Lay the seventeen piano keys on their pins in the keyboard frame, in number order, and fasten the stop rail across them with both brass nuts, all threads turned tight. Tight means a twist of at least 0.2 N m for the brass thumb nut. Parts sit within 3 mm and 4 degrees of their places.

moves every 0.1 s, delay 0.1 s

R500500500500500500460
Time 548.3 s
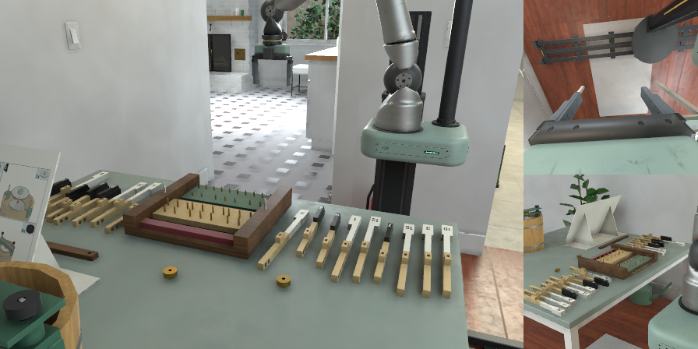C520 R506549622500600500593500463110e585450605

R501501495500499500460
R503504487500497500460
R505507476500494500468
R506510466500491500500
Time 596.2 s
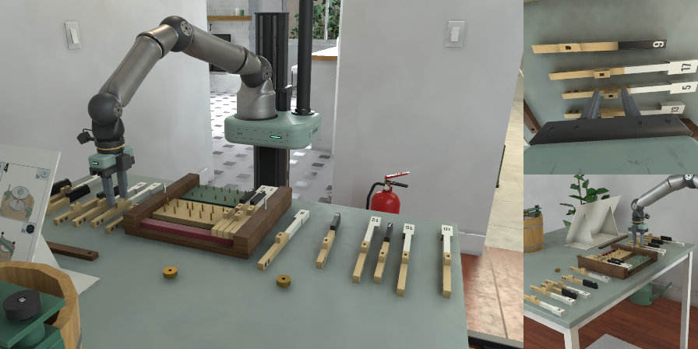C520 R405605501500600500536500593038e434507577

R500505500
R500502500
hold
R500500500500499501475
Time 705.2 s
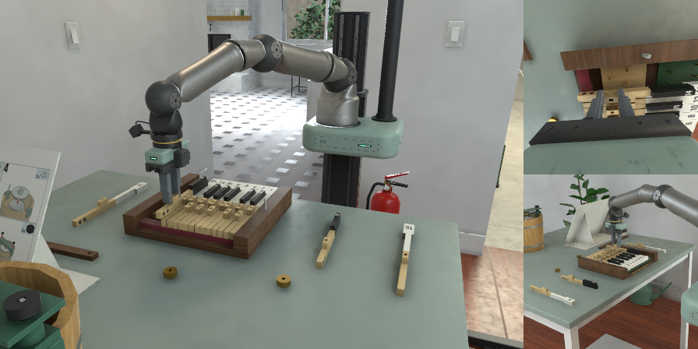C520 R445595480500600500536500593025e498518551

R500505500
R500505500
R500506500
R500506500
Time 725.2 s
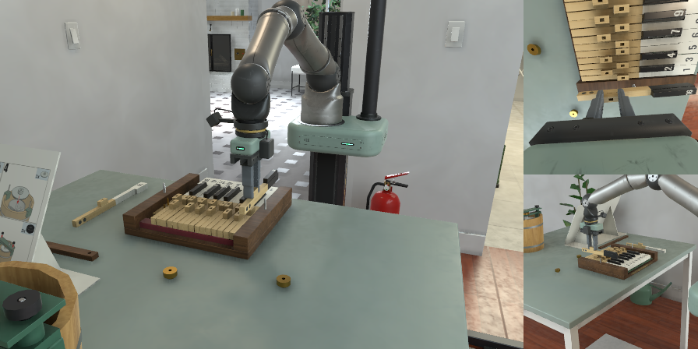C520 R489585464500600500535500594025e513497547

R450500517501501500500
R451500517
R451500518500501500500
R450500518
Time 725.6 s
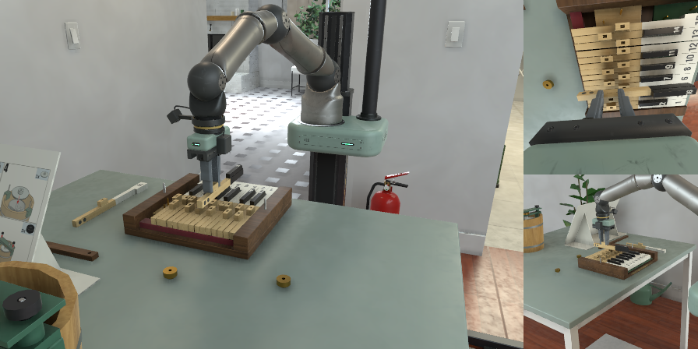C520 R467585472500600500536500593025e503500551

R450500518
R452502517
R460506514
R471511511
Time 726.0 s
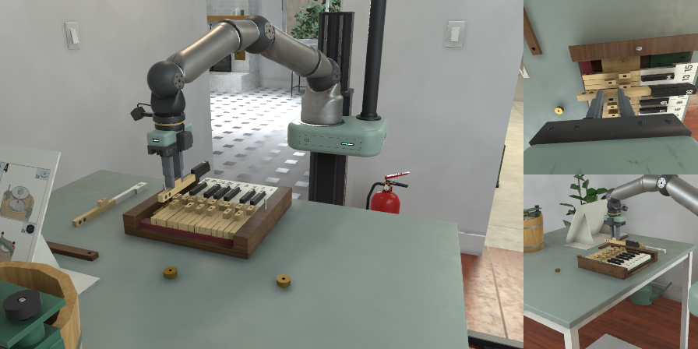C520 R445585480500600500537500593025e493506555

R483513506
R492512503
R498507500
hold
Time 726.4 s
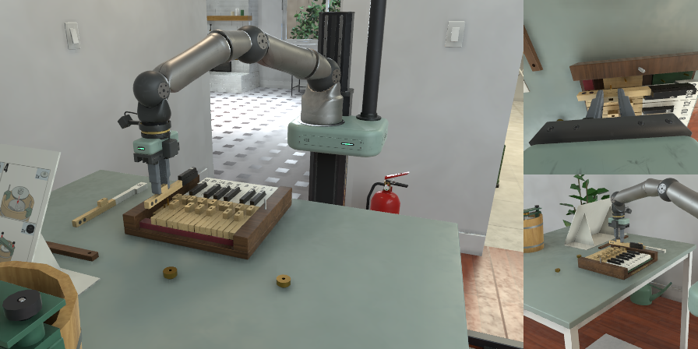C520 R438591482500600500536500593025e489513555

R501500500
hold
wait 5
R501500499
hold
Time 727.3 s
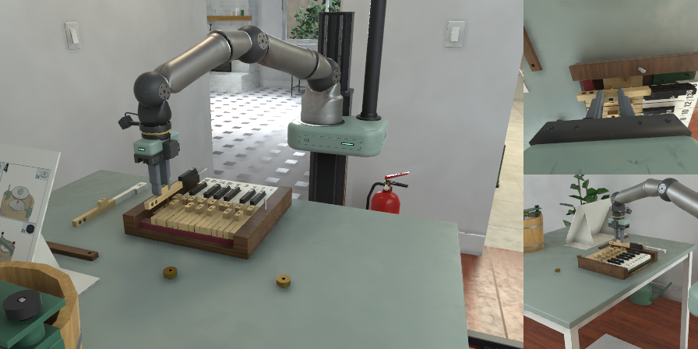C520 R439591482500600500537500593025e489513555

hold
hold
R500501501
R499503501500501500500
R499504501
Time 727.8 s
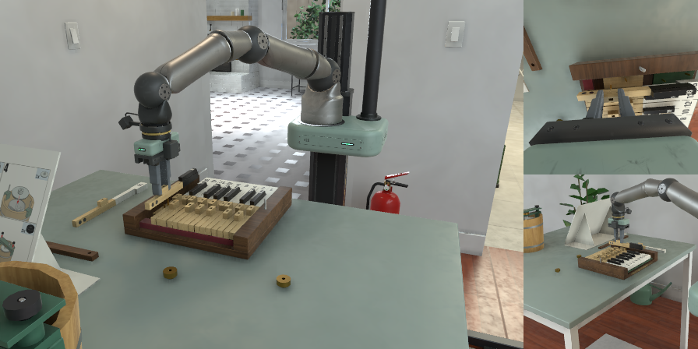C520 R439591482500600500537500593025e489513555

R500505500
R500506500
R500506500
R500506500
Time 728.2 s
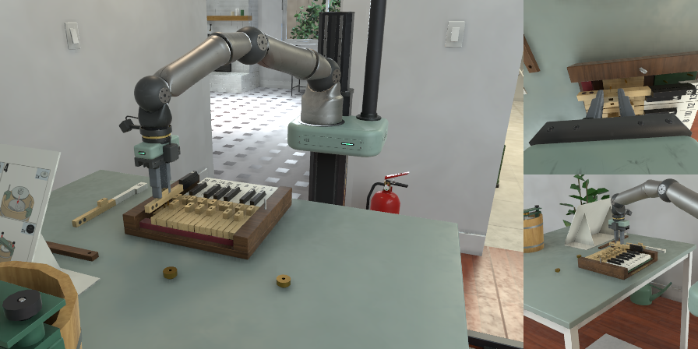C520 R439593482500600500537500593025e489514555

R500505500
R500505500
R500505500
R500505500
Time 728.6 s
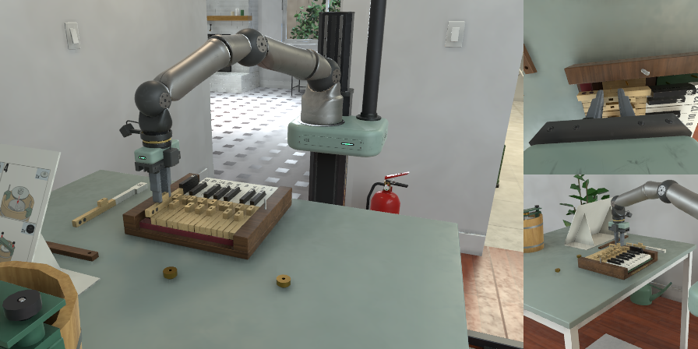C520 R439596482500600500537500593025e488515555

R500505500
R500506500
R500506500
R500504500
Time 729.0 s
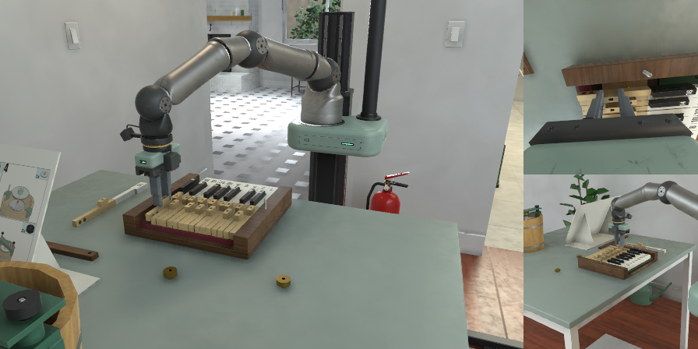C520 R439599482500600500537500593025e488516554

R500502500
hold
hold
R500501500500500500513
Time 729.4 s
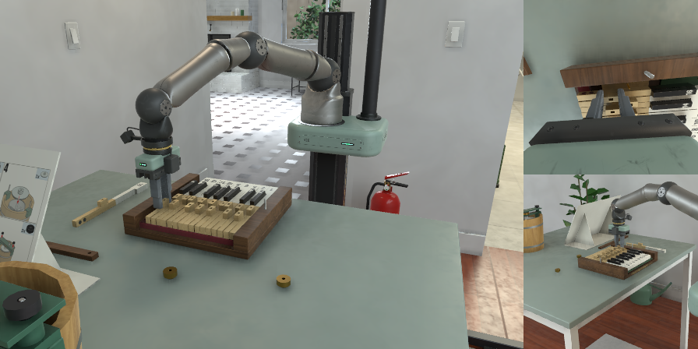C520 R439599482500600500537500593025e488517554

hold
hold
hold
R501496500
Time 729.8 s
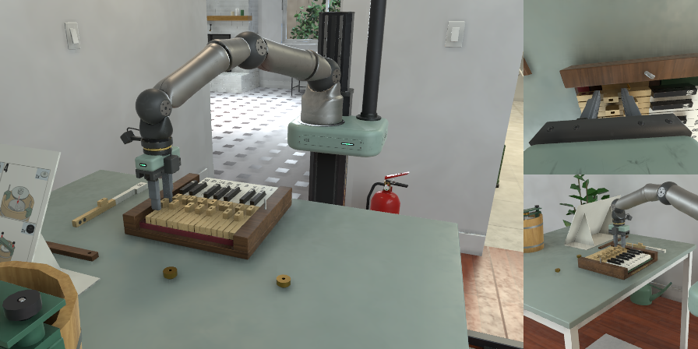C520 R439599482500600500537500593038e488517554

R501488500
R505481499
R514479496
R525482493
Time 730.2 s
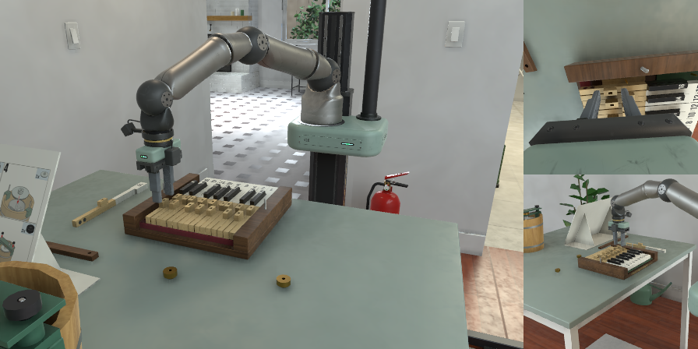C520 R440594482500600500537500593038e489513555

R533489490
R535496489
R537500489
R535500490
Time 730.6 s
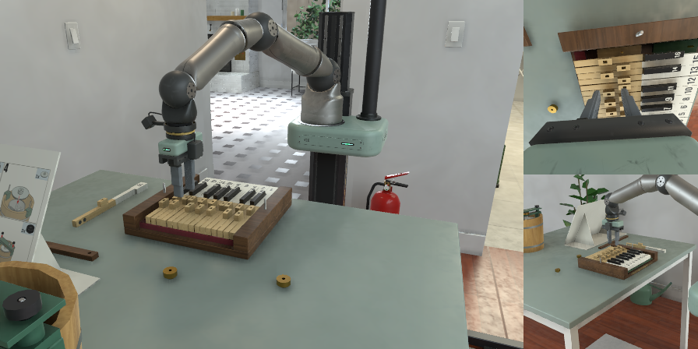C520 R455590478500600500537500593038e495504554

R531500491
R523500493
R511500497
R503500500
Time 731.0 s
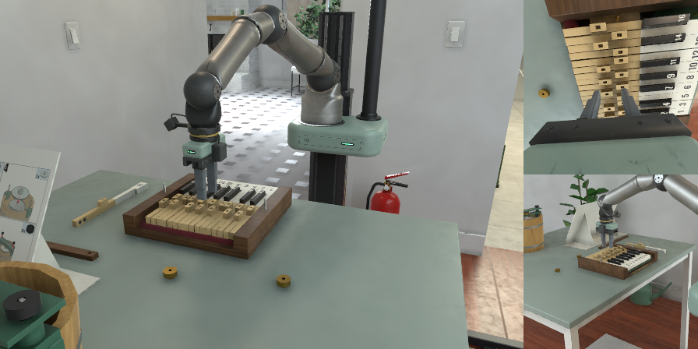C520 R467590474500600500537500593038e501500552

R500500500
hold
B500499500
B500492500
B500480500
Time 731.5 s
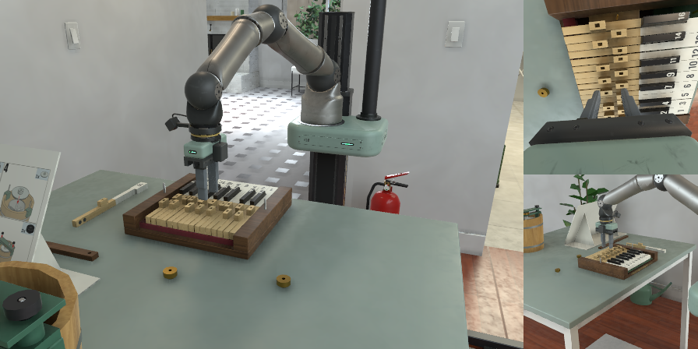C520 R467590474500600500537500593038e501500552

B500468500
B500458500
B500450500
B500444500
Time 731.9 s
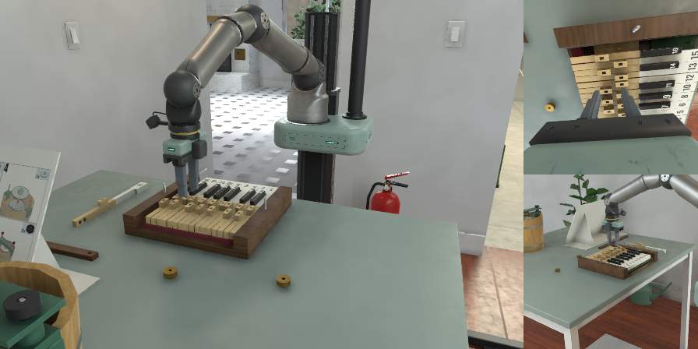C520 R452590480500600500537500593038e489500557

B500440501
B500437501
B500436500
B500438500
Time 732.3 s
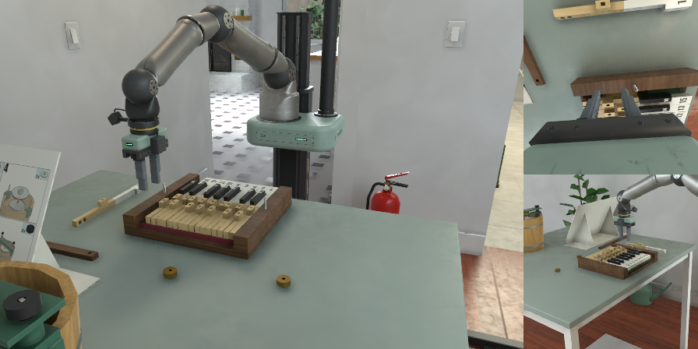C520 R427590490500600500537500593038e464500566

B500443500
B500449500
B500457500
B500466500
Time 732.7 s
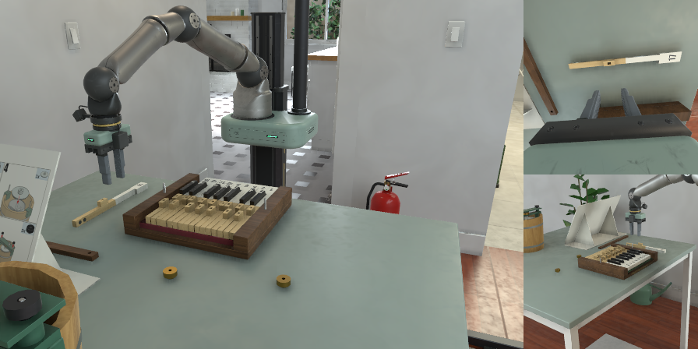C520 R404590499500600500537500593038e440500576

B500477500
B500488500
hold
hold
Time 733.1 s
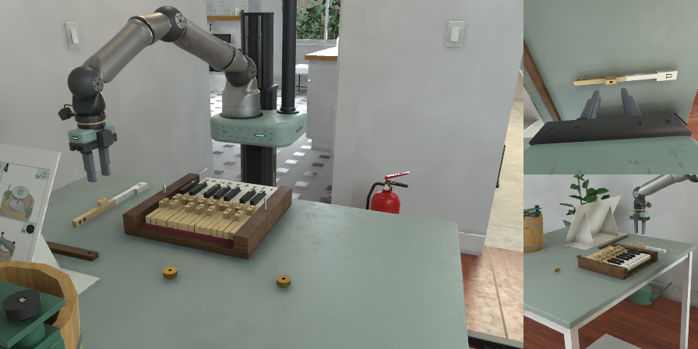C520 R395590502500600500537500593038e429500580

hold
hold
hold
R498513501
R496526503
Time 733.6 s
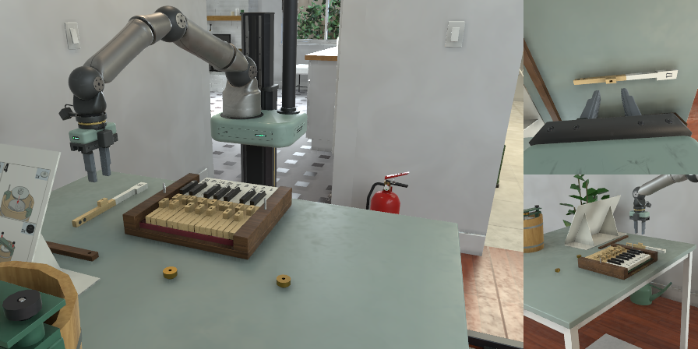C520 R396590502500600500537500593038e430500579

R495531503
R497528502
R499522501
R500515500
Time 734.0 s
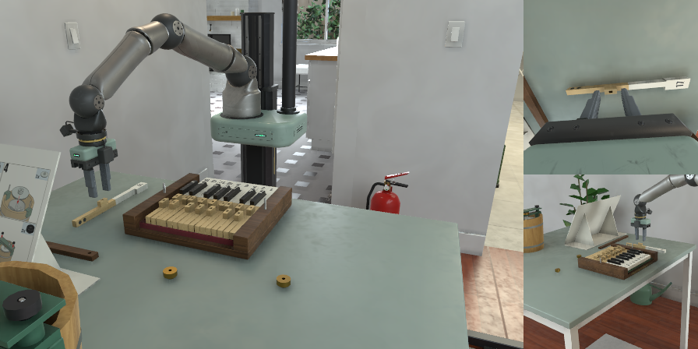C520 R394602503500600500537500593038e428506578

R500508500
R500505500
hold
hold
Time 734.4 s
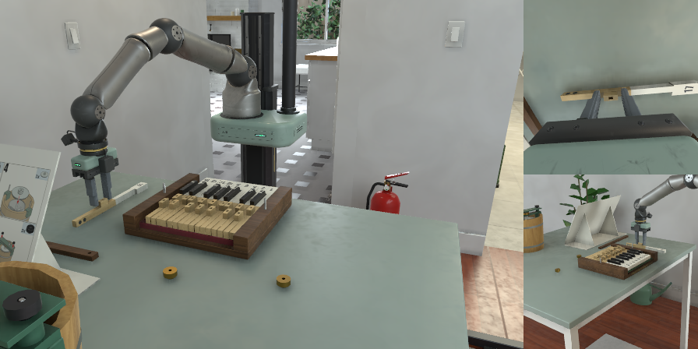C520 R394606503500600500537500593038e427508577

R500500500500500500475
hold
hold
hold
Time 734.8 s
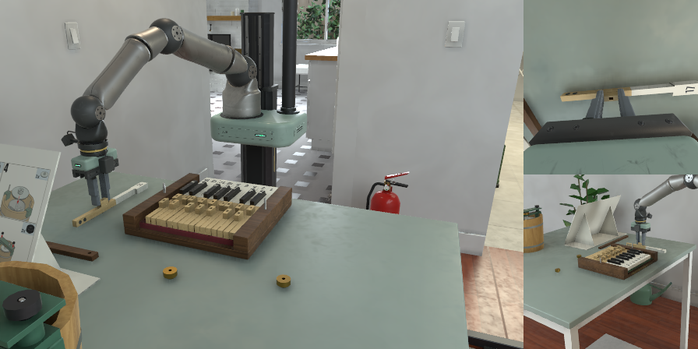C520 R394607503500600500537500593025e427508577

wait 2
R500499500
R500493500
R500485500
R500475500
R503467499
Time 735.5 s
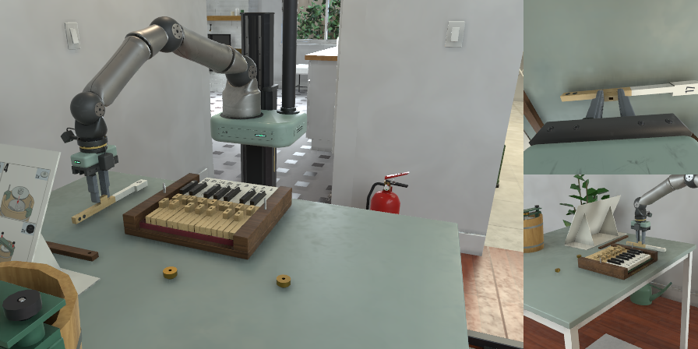C520 R394603503500600500537500593025e427506578

R512463497
R522463495
R533472492
R542484490
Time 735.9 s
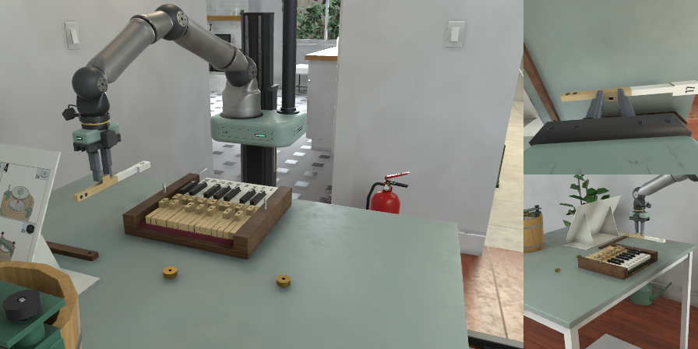C520 R399588501500600500537500593025e431497580

R546494488
R547498488
R547499488
R546501489
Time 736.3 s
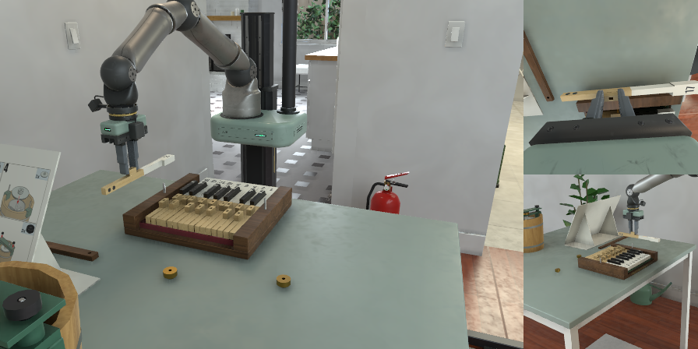C520 R419584496500600500537500593025e441492578

R539506491
R530511493
R518513495
R508512498
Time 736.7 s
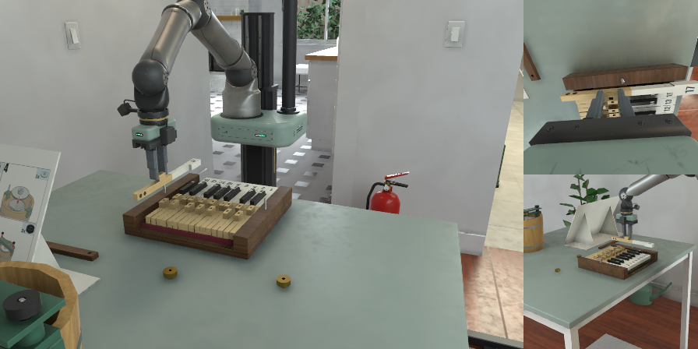C520 R436586492500600500537500593025e449492575

R501507500
hold
hold
R500500500
R500502499
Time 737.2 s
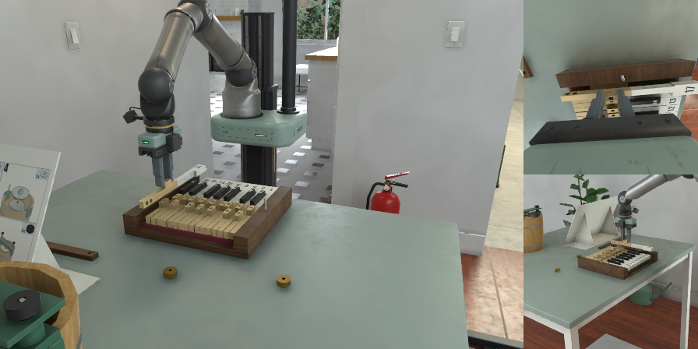C520 R438589492500600500537500593025e449493573

R501504499
R501506500
R500506500
R500505500
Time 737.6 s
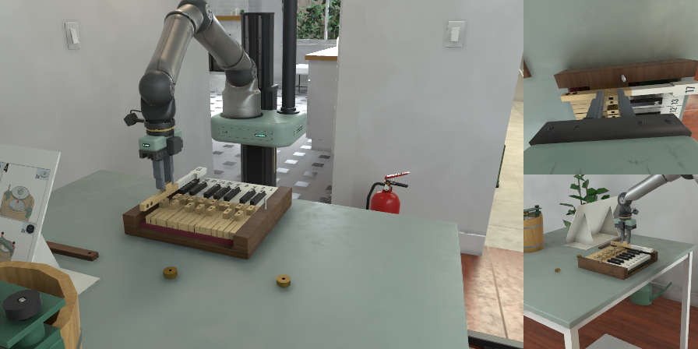C520 R439591492500600500537500593025e449494573

R500505500
R500506500
R500506500
R500505500
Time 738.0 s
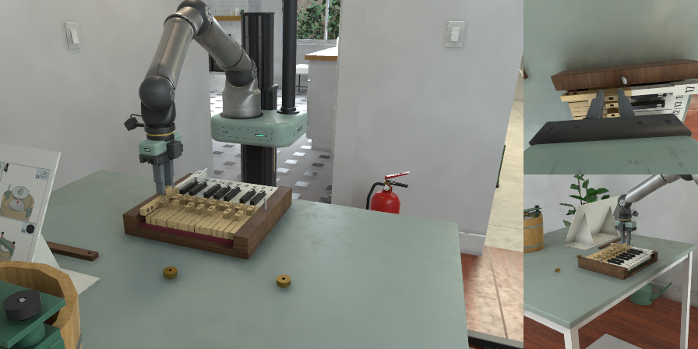C520 R439594492500600500537500593025e449495572

R500505500
R500505500
R500505500
R500506500
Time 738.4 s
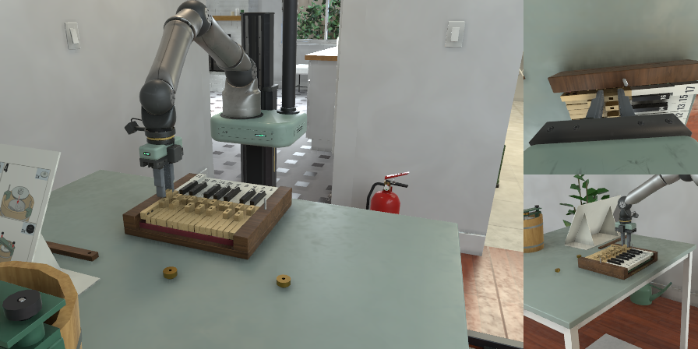C520 R439596492500600500537500593025e449496572

R500506500
hold
R500501500
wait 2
R500501500500500500513
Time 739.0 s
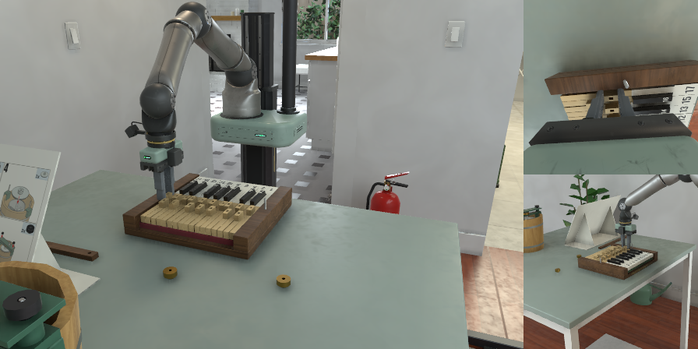C520 R439598492500600500537500593025e449498571

hold
hold
hold
R500497500
R500489499
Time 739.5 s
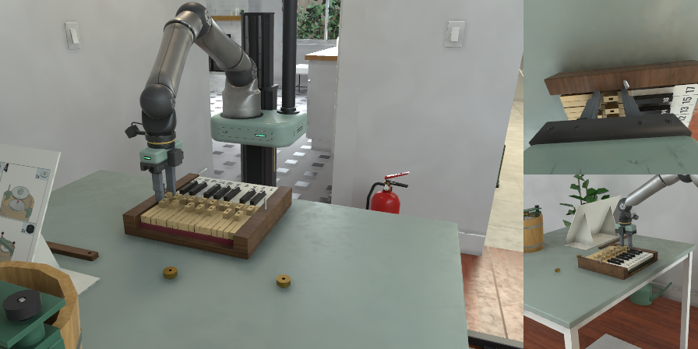C520 R439598492500600500537500593038e449498571

R495482497498500500500
R483481489494500502500
R470484481489500504500
R460491474486500506500
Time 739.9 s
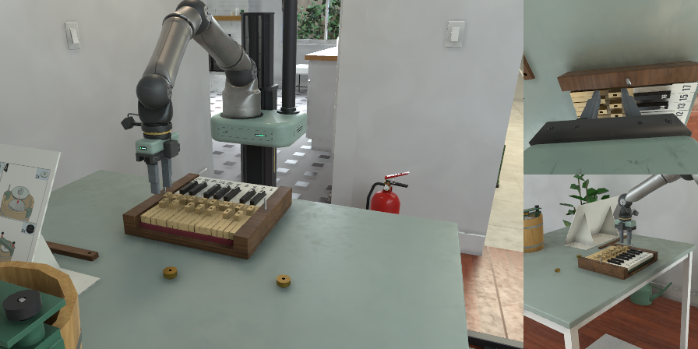C520 R435592489499600496537504593038e448495573

R454496470484500507462
R452499468483500507500
R452499469483500507500
R451499469483500507500
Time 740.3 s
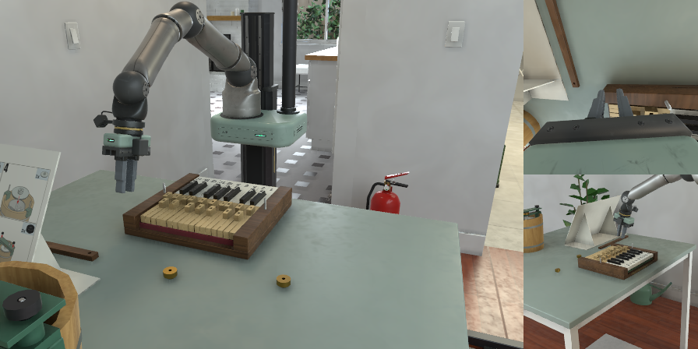C520 R416589477489596473535529589006e442498573

R452498468482500507500
R452498469482500507500
R452499469483500507500
R453503469483500507500
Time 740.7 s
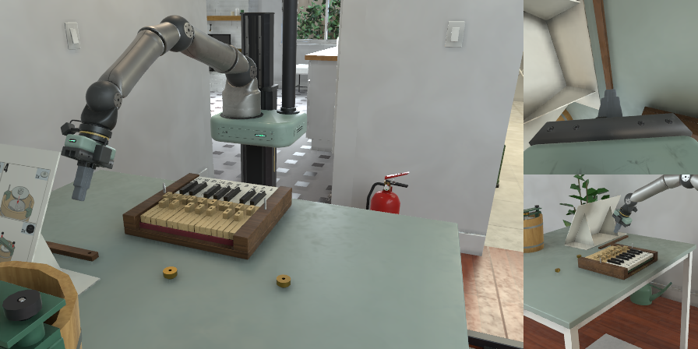C520 R395588463480584449531554578000e434508573

R457509472483500507500
R468520479484500506500
R479527487486500505500
R491526493489500504500
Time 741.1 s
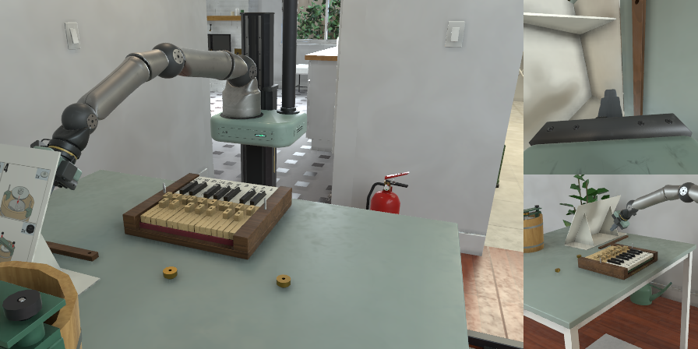C520 R376593451473567431525574562000e427527571

R498519497492500503500
R500510499
hold
hold
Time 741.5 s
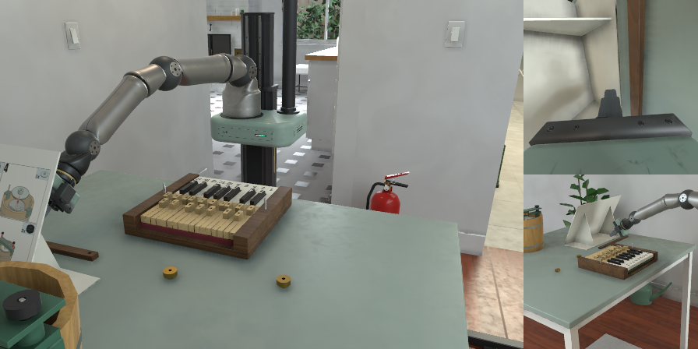C520 R374601449470558424522582553000e426534571

hold
R500500500499500501500
hold
hold
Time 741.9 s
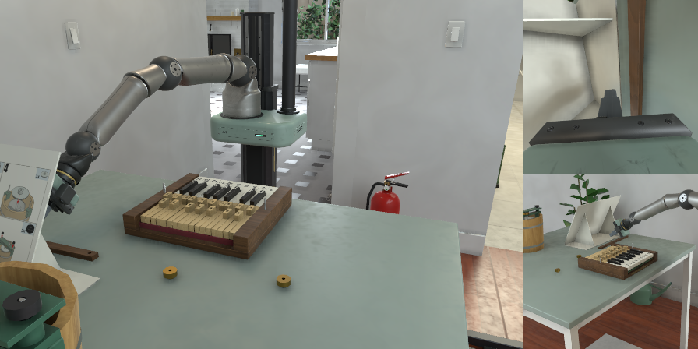C520 R374601449470556423521583553000e426534571

R500509499503500498500
R500516499506500497500
R500518499
R501514501502500500500
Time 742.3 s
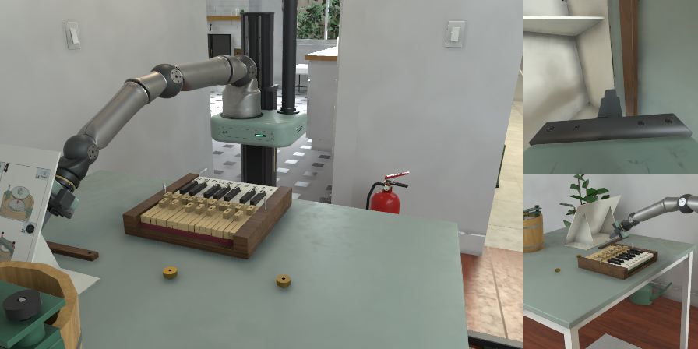C520 R374605449471561426523579557000e426539570

R502509506506500498500
R504503511510500496500
R506501515512500495500
R507502518514500495500
